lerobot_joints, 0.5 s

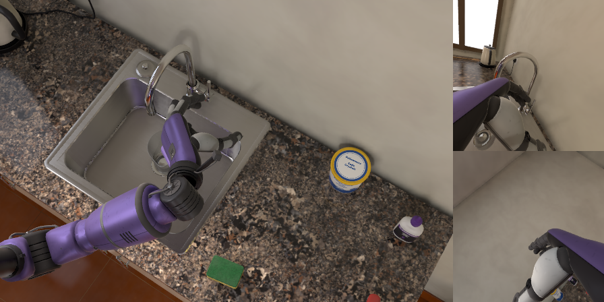R joints 33 32 -24 125 -112 32 -109, 669 -43 1530, -6 100 3, 97 5 24, 168, tips 26 -19 216, 37 182 218, 7 183 219, -22 184 213, -49 181 180. L joints 15 15 4 104 -43 -92 125, 747 764 1090, 68 44 -59, 54 -84 0, 131, tips 26 -3 218, 41 -160 219, 11 -161 219, -17 -70 116, -37 -68 104. Torso joints 679. Camera 659 24 2668, 6 37 -93, 98 -21 -2
{"right_j1.pos": 32.9, "right_j2.pos": 32.1, "right_j3.pos": -23.6, "right_j4.pos": 125.2, "right_j5.pos": -112.4, "right_j6.pos": 31.9, "right_j7.pos": -108.6, "right_grip.pos": 100, "right_thumb_x.pos": 26.2, "right_thumb_y.pos": -18.5, "right_thumb_z.pos": 216.2, "right_index_x.pos": 36.8, "right_index_y.pos": 182.4, "right_index_z.pos": 218.3, "right_middle_x.pos": 7.0, "right_middle_y.pos": 183.1, "right_middle_z.pos": 219.3, "right_ring_x.pos": -21.9, "right_ring_y.pos": 183.8, "right_ring_z.pos": 212.8, "right_little_x.pos": -49.1, "right_little_y.pos": 180.7, "right_little_z.pos": 180.0, "left_j1.pos": 14.6, "left_j2.pos": 15.4, "left_j3.pos": 3.7, "left_j4.pos": 104.1, "left_j5.pos": -43.2, "left_j6.pos": -92.1, "left_j7.pos": 125.1, "left_grip.pos": 78, "left_thumb_x.pos": 26.3, "left_thumb_y.pos": -3.2, "left_thumb_z.pos": 217.7, "left_index_x.pos": 41.2, "left_index_y.pos": -160.1, "left_index_z.pos": 219.4, "left_middle_x.pos": 10.7, "left_middle_y.pos": -160.7, "left_middle_z.pos": 219.4, "left_ring_x.pos": -17.3, "left_ring_y.pos": -70.3, "left_ring_z.pos": 115.5, "left_little_x.pos": -37.2, "left_little_y.pos": -68.0, "left_little_z.pos": 104.5, "t1.pos": 678.9}

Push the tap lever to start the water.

{"right_j1.pos": 32.9, "right_j2.pos": 32.2, "right_j3.pos": -23.7, "right_j4.pos": 125.2, "right_j5.pos": -111.9, "right_j6.pos": 31.8, "right_j7.pos": -108.9, "right_grip.pos": 100, "right_thumb_x.pos": 26.1, "right_thumb_y.pos": -18.5, "right_thumb_z.pos": 216.2, "right_index_x.pos": 36.9, "right_index_y.pos": 182.3, "right_index_z.pos": 218.3, "right_middle_x.pos": 6.9, "right_middle_y.pos": 183.1, "right_middle_z.pos": 219.3, "right_ring_x.pos": -22.0, "right_ring_y.pos": 183.8, "right_ring_z.pos": 212.8, "right_little_x.pos": -49.1, "right_little_y.pos": 180.7, "right_little_z.pos": 180.0, "left_j1.pos": 21.4, "left_j2.pos": 19.7, "left_j3.pos": 6.5, "left_j4.pos": 94.0, "left_j5.pos": -39.1, "left_j6.pos": -85.9, "left_j7.pos": 125.1, "left_grip.pos": 78, "left_thumb_x.pos": 26.3, "left_thumb_y.pos": -2.5, "left_thumb_z.pos": 217.7, "left_index_x.pos": 41.1, "left_index_y.pos": -160.9, "left_index_z.pos": 219.4, "left_middle_x.pos": 10.6, "left_middle_y.pos": -161.0, "left_middle_z.pos": 219.3, "left_ring_x.pos": -17.5, "left_ring_y.pos": -70.5, "left_ring_z.pos": 115.1, "left_little_x.pos": -36.6, "left_little_y.pos": -68.0, "left_little_z.pos": 104.7, "t1.pos": 678.6}
